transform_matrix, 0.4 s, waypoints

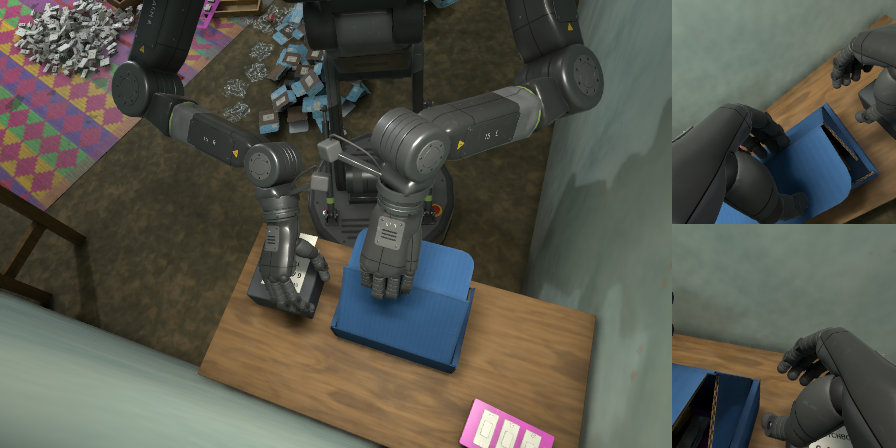R 553 -79 130, 35 43 -83, 90 -41 17, 45, tips 15 16 124, 20 77 125, 4 77 125, -12 77 122, -27 79 109. L 526 39 203, -12 4 -99, -94 30 13, 53, tips 15 -13 124, 21 -81 125, 4 -81 125, -13 -82 121, -28 -83 109. Base. Camera 763 60 865, -41 -13 -90, -4 99 -13
right matrix: 0.271 0.896 0.352 0.553 0.804 -0.412 0.429 -0.079 0.529 0.166 -0.832 0.130; gripper: 0.045; thumb: 0.015 0.016 0.124; index: 0.020 0.077 0.125; middle: 0.004 0.077 0.125; ring: -0.012 0.077 0.122; little: -0.027 0.079 0.109
left matrix: -0.305 -0.944 -0.124 0.526 -0.952 0.302 0.043 0.039 -0.004 0.131 -0.991 0.203; gripper: 0.053; thumb: 0.015 -0.013 0.124; index: 0.021 -0.081 0.125; middle: 0.004 -0.081 0.125; ring: -0.013 -0.082 0.121; little: -0.028 -0.083 0.109
base: 0.000 0.000 0.000

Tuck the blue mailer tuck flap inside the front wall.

right matrix: 0.054 0.984 0.167 0.577 0.905 -0.119 0.408 -0.077 0.421 0.129 -0.898 0.118; gripper: 0.046; ring: -0.012 0.077 0.121
left matrix: -0.305 -0.945 -0.123 0.526 -0.952 0.302 0.042 0.039 -0.003 0.130 -0.992 0.203; thumb: 0.016 -0.013 0.124; index: 0.020 -0.081 0.125; little: -0.028 -0.084 0.109
